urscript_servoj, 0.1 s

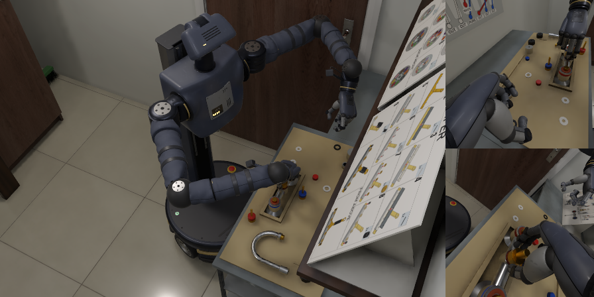R joints 88 33 -84 92 118 -72 -56, 482 -43 93, 0 0 -100, -36 93 0, 32, tips 16 23 124, 24 69 126, 6 70 125, -10 40 66, -21 39 59. L joints 88 80 -82 113 117 -56 8, 457 252 140, -23 -44 -87, -88 47 0, 25, tips 16 -19 106, 16 -75 108, 6 -43 74, -10 -40 66, -21 -39 59. Torso joints 620. Base. Camera 1143 -833 1556, -49 40 -77, 69 73 -7
servoj([1.5350, 0.5806, -1.4675, 1.6137, 2.0666, -1.2642, -0.9723]) # right
rq_move(171) # right
set_thumb([0.016, 0.023, 0.124]) # right
set_index([0.024, 0.069, 0.126]) # right
set_middle([0.006, 0.070, 0.125]) # right
set_ring([-0.010, 0.040, 0.066]) # right
set_little([-0.021, 0.039, 0.059]) # right
servoj([1.5365, 1.4029, -1.4329, 1.9685, 2.0427, -0.9750, 0.1381]) # left
rq_move(189) # left
set_thumb([0.016, -0.019, 0.106]) # left
set_index([0.016, -0.075, 0.108]) # left
set_middle([0.006, -0.043, 0.074]) # left
set_ring([-0.010, -0.040, 0.066]) # left
set_little([-0.021, -0.039, 0.059]) # left
set_torso([0.620])
set_base([0.000, 0.000, 0.0000])

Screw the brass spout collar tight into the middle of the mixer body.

servoj([1.5181, 0.4248, -1.4352, 1.4024, 2.1435, -1.5797, -1.4147]) # right
rq_move(191) # right
set_thumb([0.015, 0.027, 0.124]) # right
set_index([0.024, 0.063, 0.126]) # right
set_middle([0.007, 0.065, 0.125]) # right
set_little([-0.022, 0.039, 0.059]) # right
servoj([1.5360, 1.4032, -1.4330, 1.9679, 2.0440, -0.9750, 0.1368]) # left
rq_move(188) # left
